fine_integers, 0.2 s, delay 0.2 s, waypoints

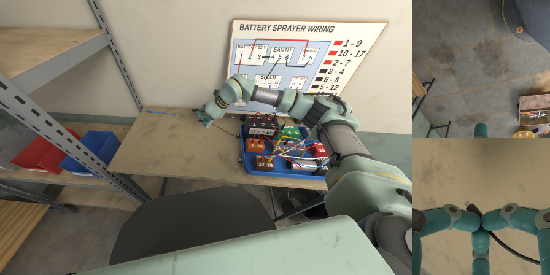R 583 -82 68, 27 45 -85, -54 -66 -52, 4, tips 0 -10 131, 9 4 132, -9 4 132. L 220 384 325, 0 0 -100, 0 -100 0, 142, tips 0 82 147, 71 -41 147, -71 -41 147. Base. Head -10 50. Camera 101 -12 531, 63 -11 -77, -17 -99 0
58274,-8200,6849,-24545,8486,-1541,398,0,-1012,13097,901,428,13201,-881,443,13187,22019,38399,32528,31408,6,-41,14210,0,8198,14658,7107,-4105,14654,-7107,-4105,14654,0,0,0,-1731,8743

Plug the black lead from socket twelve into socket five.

56916,-12988,11837,-22925,12413,215,0,0,-886,13011,489,314,12930,-443,318,12886,21998,38351,32554,31427,6,-35,14210,0,8202,14656,7109,-4106,14652,-7108,-4106,14653,48,-40,5,-1732,8741
